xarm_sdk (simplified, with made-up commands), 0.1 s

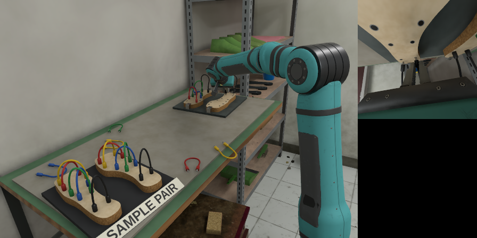R 647 -535 68, 17 -71 -69, 97 24 -1, 11. Camera 47 670 490, 56 -73 -39, -81 -58 -6
arm.set_servo_cartesian([647.4, -535.5, 67.9, -179.4, 46.7, 104.0])
arm.set_gripper_position(82)

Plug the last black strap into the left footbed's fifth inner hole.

arm.set_servo_cartesian([646.5, -529.8, 66.5, -179.6, 46.2, 103.9])
arm.set_gripper_position(69)
